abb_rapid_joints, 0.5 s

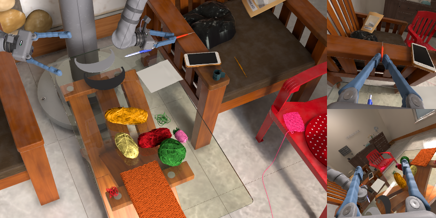R joints -21 47 -8 104 -41 38 -101, 454 -257 331, 68 73 -7, 66 -65 -39, 124. L joints 43 -6 -146 44 -160 119 132, 354 280 49, 14 93 -33, 99 -15 0, 6. Camera 1523 -622 1465, -48 37 -80, 56 83 4
T_ROB_R: MoveAbsJ [-20.9,46.7,-7.8,103.7,-40.8,38.4,-100.9], vmax, fine, tool0;
T_ROB_R: g_MoveTo 124.0;
T_ROB_L: MoveAbsJ [43.5,-5.5,-146.1,43.6,-159.7,119.4,132.1], vmax, fine, tool0;
T_ROB_L: g_MoveTo 5.8;

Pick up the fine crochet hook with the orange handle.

T_ROB_L: MoveAbsJ [59.1,-4.4,-146.4,63.4,-157.0,128.3,131.1], vmax, fine, tool0;
T_ROB_L: g_MoveTo 0.2;
